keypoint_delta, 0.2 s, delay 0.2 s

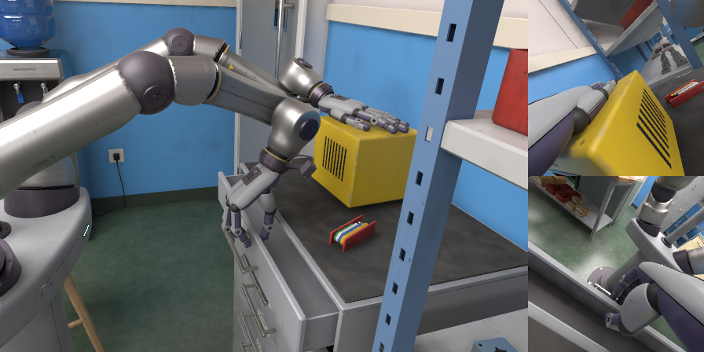R 1 455 712, 15 99 5, -93 16 -32, 23, tips 16 31 137, 24 70 138, 6 72 137, -13 70 134. L 234 324 891, 34 89 -31, -67 45 58, 34, tips 61 -115 81, 34 -159 104, 5 -170 111, -22 -161 105. Camera 525, 2 41 91, 100 -4 0

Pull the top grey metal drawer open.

R494500498489502496509499503t500503500i500492500m500494500r501490500 L500506501504498498498502502t501501501i500500501m500501500r500502502
